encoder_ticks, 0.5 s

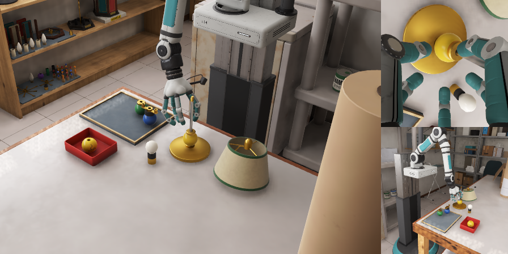R joints 0 42 126 88 27 -81, 498 112 112, 18 45 -88, 98 -11 15, 63, tips 0 -40 146, 38 -12 147, 23 32 146, -23 32 146, -38 -12 147. Torso joints 897. Base. Camera 1581 911 1005, -67 -48 -57, -60 80 4
2050,2523,3477,3052,2352,1124,63,0,-40,146,38,-12,147,23,32,146,-23,32,146,-38,-12,147,897,0,0,2048

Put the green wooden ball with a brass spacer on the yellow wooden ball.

2228,2407,3549,2834,2400,1195,64,0,-39,146,38,-12,147,23,32,146,-23,32,146,-38,-12,147,897,0,0,2048
